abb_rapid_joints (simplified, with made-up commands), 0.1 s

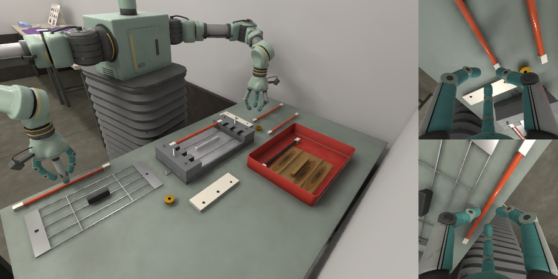R joints 87 112 -104 138 -130 94 12, 188 -467 44, 0 0 -100, -98 20 0, 33, tips 0 -24 147, 21 12 146, -21 12 146. L joints 91 51 -99 106 -122 96 14, 483 271 68, 2 -1 -100, 98 -20 3, 32, tips 0 25 147, 21 -12 146, -21 -12 147. Torso joints 342. Base. Camera 809 -618 525, -44 69 -58, 83 56 3
T_ROB_R: MoveAbsJ [87.3,111.7,-104.1,138.5,-130.2,93.5,11.6], v10, fine, tool0;
T_ROB_R: g_MoveTo 33.0;
T_ROB_R: Set_thumb [0.0,-24.5,146.9];
T_ROB_R: Set_index [21.2,12.2,146.2];
T_ROB_R: Set_middle [-21.2,12.2,146.4];
T_ROB_L: MoveAbsJ [90.7,51.3,-98.7,106.1,-121.9,96.4,14.1], v10, fine, tool0;
T_ROB_L: g_MoveTo 32.4;
T_ROB_L: Set_thumb [0.0,24.6,146.5];
T_ROB_L: Set_index [20.7,-12.1,146.3];
T_ROB_L: Set_middle [-20.6,-12.2,146.7];
Set_torso [341.9];
Set_base [0.0,0.0,0.0];

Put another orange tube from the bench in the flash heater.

T_ROB_R: g_MoveTo 32.9;
T_ROB_R: Set_thumb [0.0,-24.5,147.0];
T_ROB_R: Set_index [20.6,12.2,146.1];
T_ROB_R: Set_middle [-21.4,12.2,146.4];
T_ROB_L: MoveAbsJ [89.8,54.8,-100.2,96.7,-120.0,94.2,2.4], v400, fine, tool0;
T_ROB_L: g_MoveTo 32.1;
T_ROB_L: Set_thumb [0.0,24.0,146.6];
T_ROB_L: Set_index [20.3,-12.2,146.5];
T_ROB_L: Set_middle [-20.2,-11.7,146.7];
Set_base [0.1,0.2,0.0];
